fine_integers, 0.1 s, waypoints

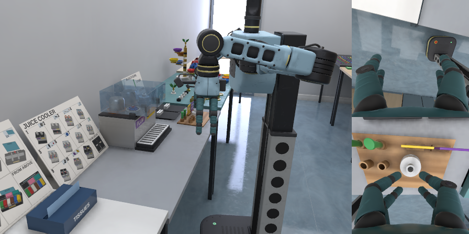R 252 -586 96, 0 0 -100, -20 -98 0, 34, tips 19 -25 131, 19 25 131, -19 25 131, -19 -25 131. L 235 527 378, 0 0 -100, 0 -100 0, 112, tips 19 66 131, 19 -66 131, -19 -66 131, -19 66 131. Base. Camera 259 1354 677, 7 -94 -33, -100 -8 2
25219,-58562,9556,-31215,3119,30,3388,1861,-2517,13067,1857,2491,13100,-1857,2507,13114,-1857,-2483,13115,23511,52719,37771,31416,6,-24,11170,1857,6611,13104,1857,-6607,13105,-1857,-6607,13105,-1857,6612,13102,0,0,0

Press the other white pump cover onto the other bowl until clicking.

25219,-58562,5956,-31319,3127,172,3363,1861,-2522,13064,1857,2497,13094,-1857,2489,13104,-1857,-2482,13103,23527,52738,37762,31415,8,-20,11170,1857,6611,13104,1857,-6607,13105,-1857,-6607,13105,-1857,6614,13101,-31,-19,-8
